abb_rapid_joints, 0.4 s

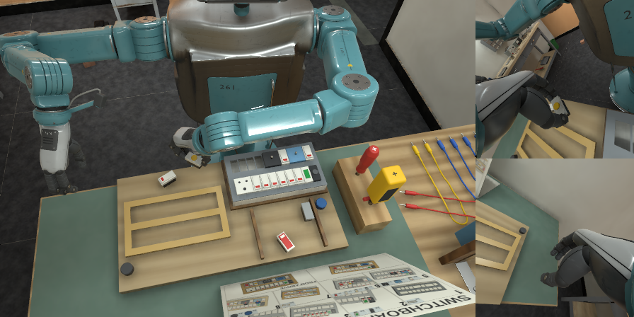R joints 124 86 -83 124 78 -89 51, 457 -399 193, 0 0 -100, 97 -26 0, 44, tips 15 17 124, 21 76 126, 5 76 125. L joints 113 -2 -90 79 127 -66 -49, 393 -144 129, 1 1 -100, 57 82 1, 40, tips 15 -19 124, 21 -74 125, 4 -74 125. Torso joints 208. Camera 842 -79 854, -51 5 -86, 9 100 0
T_ROB_R: MoveAbsJ [123.8,85.8,-83.2,124.3,77.8,-89.4,51.2], vmax, fine, tool0;
T_ROB_R: g_MoveTo 43.9;
T_ROB_R: Set_thumb [15.1,17.5,124.4];
T_ROB_R: Set_index [21.1,76.4,125.5];
T_ROB_R: Set_middle [4.6,76.3,125.2];
T_ROB_L: MoveAbsJ [113.4,-1.8,-90.0,79.2,127.4,-66.0,-49.2], vmax, fine, tool0;
T_ROB_L: g_MoveTo 40.1;
T_ROB_L: Set_thumb [14.9,-18.7,124.3];
T_ROB_L: Set_index [21.1,-73.5,125.4];
T_ROB_L: Set_middle [4.2,-74.2,125.2];
Set_torso [208.2];

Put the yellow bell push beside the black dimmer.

T_ROB_R: MoveAbsJ [123.8,85.8,-83.2,124.4,77.8,-89.5,51.3], vmax, fine, tool0;
T_ROB_R: g_MoveTo 44.2;
T_ROB_R: Set_thumb [15.2,17.2,124.4];
T_ROB_R: Set_index [21.5,75.7,125.4];
T_ROB_R: Set_middle [4.6,76.4,125.2];
T_ROB_L: MoveAbsJ [127.9,10.9,-103.3,104.9,114.6,-39.6,-3.4], vmax, fine, tool0;
T_ROB_L: g_MoveTo 24.6;
T_ROB_L: Set_thumb [16.9,-43.4,118.4];
T_ROB_L: Set_index [21.1,-58.1,122.2];
T_ROB_L: Set_middle [4.1,-65.8,123.2];
